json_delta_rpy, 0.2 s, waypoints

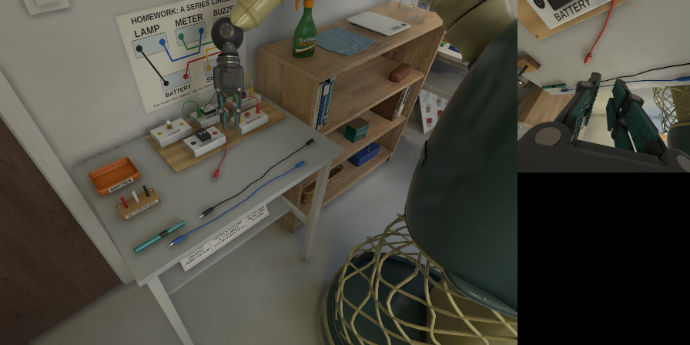R 681 -27 139, -24 53 -82, -91 -42 0, 21. Base. Camera 344 580 647, 27 -64 -72, -92 -38 0

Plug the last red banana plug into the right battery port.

{"arm": {"position": {"x": 8.0, "y": 21.4, "z": -27.2}, "rotation": {"roll": 10.6, "pitch": 4.6, "yaw": -7.1}}}
